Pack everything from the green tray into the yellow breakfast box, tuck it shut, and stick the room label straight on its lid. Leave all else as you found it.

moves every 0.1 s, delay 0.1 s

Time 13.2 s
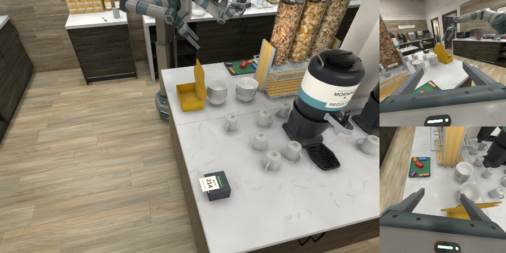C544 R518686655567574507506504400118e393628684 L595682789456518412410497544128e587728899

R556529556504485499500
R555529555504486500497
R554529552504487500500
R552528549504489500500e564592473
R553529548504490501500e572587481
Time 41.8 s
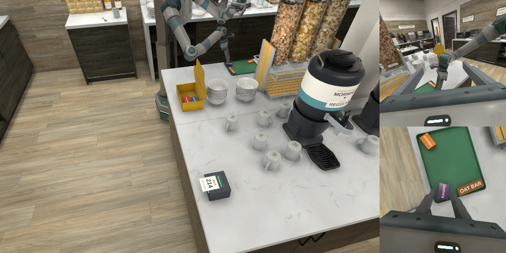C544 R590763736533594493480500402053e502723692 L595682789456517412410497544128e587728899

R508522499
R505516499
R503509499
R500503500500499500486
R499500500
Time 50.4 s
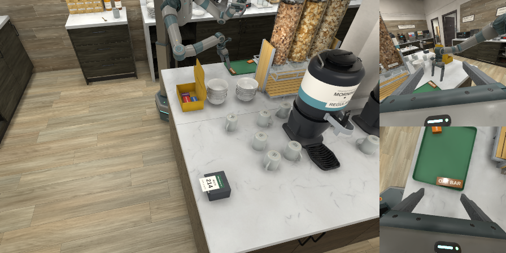C544 R586759710531594512532501405119e486713678 L595682789456517412410497544128e587728899

R514501502
R505500501500500499503
hold
hold
hold
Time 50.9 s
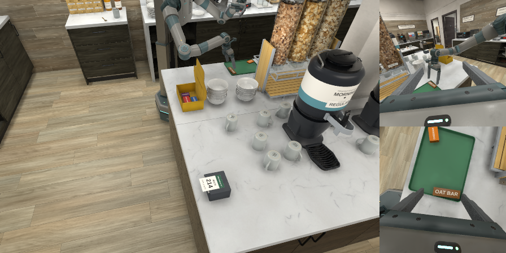C544 R591760711532594512533501405122e490713679 L595682789456517412410497544128e587728899

hold
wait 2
R498499500
R498500499
R498500499
hold
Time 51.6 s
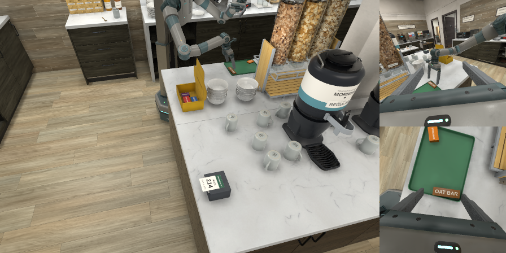C544 R591760711532594511533500405122e489713679 L595682789456517412410497544128e587728899

hold
R508509497500500500460
R516519494500500500460
R516525494500500500460
R510523496499500500488
R503516499
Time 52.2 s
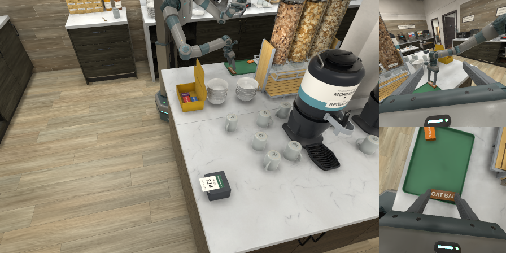C544 R596767709532594512533501406074e492716682 L595682789456517412410497544128e587728899

R499510500
R498504500500500499500
R498502501
R499502503
R499502506
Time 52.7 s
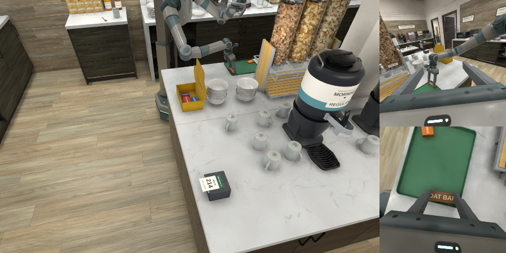C544 R596770708533594511533500405074e492716682 L595682789456517412410497544128e587728899

R500502510
R500502512
R500502512
R500502511
hold
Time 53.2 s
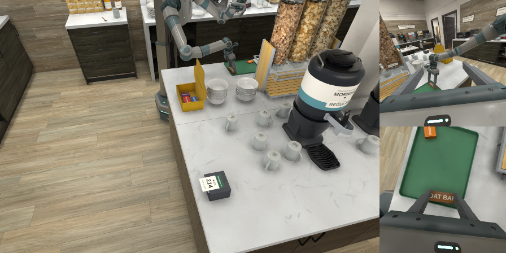C544 R597770711533594511533500405074e493717683 L595682789456517412410497544128e587728899

hold
R498499502
R497495502500500500535
R493488500
R488483497500500500536
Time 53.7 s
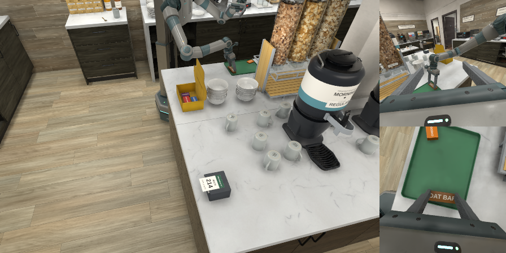C544 R597770713532594511533500406091e493717684 L595682789456517412410497544128e587728899

R486482496
R488486496
R493491498
hold
hold
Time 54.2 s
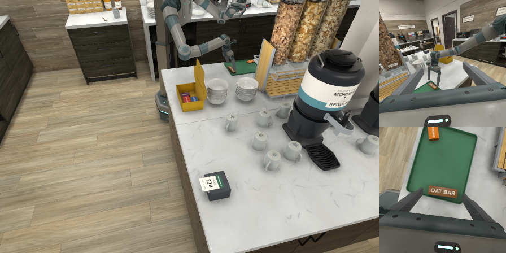C544 R592764712533594511533500405127e490715680 L595682789456517412410497544128e587728899

R499499500
hold
R499500500500500500496
R505506502
R510514504
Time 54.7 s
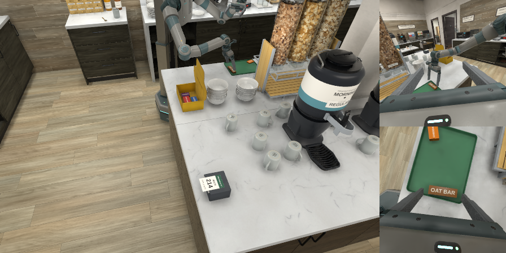C544 R593764712532594511533500405123e490715681 L595682789456517412410497544128e587728899

R511518505
R509519504
R506516503
R503512502
R501506501
